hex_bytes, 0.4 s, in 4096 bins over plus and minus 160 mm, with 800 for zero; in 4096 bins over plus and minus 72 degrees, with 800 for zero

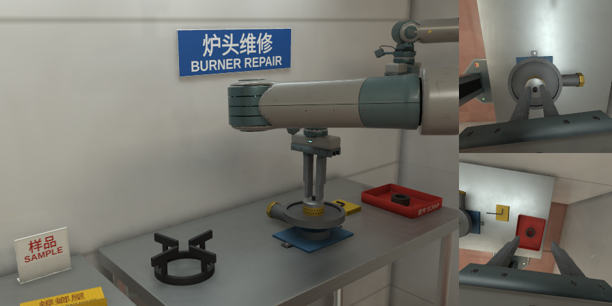R 543 271 1541, 0 100 0, 79 0 61, 84. L 223 436 1255, 0 100 0, -70 0 72, 24. Base. Camera 559, 0 24 97, 100 2 0

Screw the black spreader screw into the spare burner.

80080080080080080058E7FD7FE80C8058012B3CF0800800800
